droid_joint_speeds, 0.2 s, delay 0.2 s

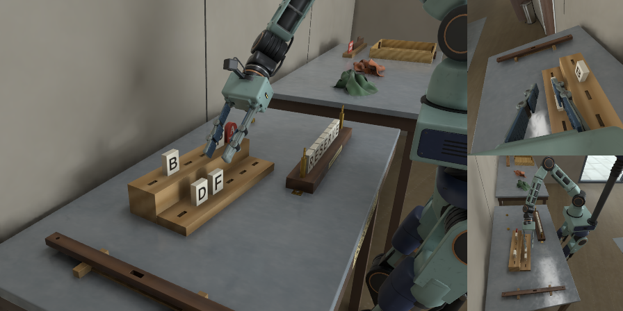R joints 29 50 40 118 51 25 46, 471 241 938, 7 75 -66, 100 -10 0, 36. Torso joints 412. Base. Camera 84 958 1292, 40 -82 -41, -89 -45 1

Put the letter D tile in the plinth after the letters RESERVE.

[-0.16, 0.26, -0.04, -0.21, 0.00, -0.11, -0.05, 0.74, 0.000, 0.000, 0.000, 0.00]
